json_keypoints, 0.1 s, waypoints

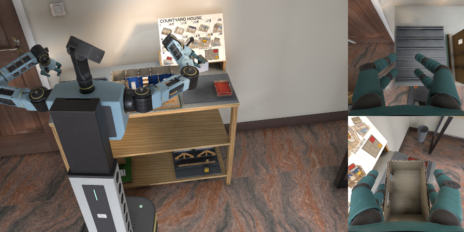R 615 -462 244, 34 -62 -71, -88 -48 0, 112, tips 19 -64 131, 19 64 131, -19 55 134, -19 -54 134. L 450 338 261, 52 9 -85, 18 -98 0, 35, tips 19 26 131, 19 -26 131, -19 -26 131, -19 26 131. Base. Camera -1133 -498 1307, 76 8 -65, 7 -100 -4
{"right": {"points": [574.5, -387.7, 329.2, 672.9, -431.1, 244.5, 557.0, -493.7, 244.5], "thumb": [18.6, -63.9, 130.8], "index": [18.6, 64.1, 131.2], "middle": [-18.6, 54.9, 134.2], "ring": [-18.6, -54.2, 134.4]}, "left": {"points": [387.7, 327.1, 362.7, 455.0, 310.9, 260.8, 445.3, 365.4, 260.8], "thumb": [18.5, 25.6, 131.1], "index": [18.6, -26.0, 130.8], "middle": [-18.6, -25.8, 130.8], "ring": [-18.6, 26.2, 130.7]}, "base": [0.0, 0.0, 0.000]}

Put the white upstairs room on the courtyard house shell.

{"right": {"points": [554.2, -369.0, 328.2, 658.7, -389.1, 242.6, 560.6, -475.6, 243.0], "middle": [-18.6, 46.4, 136.0], "ring": [-18.6, -45.6, 136.0]}, "left": {"points": [387.3, 326.4, 363.0, 454.7, 309.8, 261.1, 444.8, 365.3, 261.1], "thumb": [18.5, 26.2, 131.1], "index": [18.6, -27.2, 130.3], "middle": [-18.6, -27.0, 130.3], "ring": [-18.6, 26.4, 130.7]}, "base": [0.1, 0.1, 0.000]}
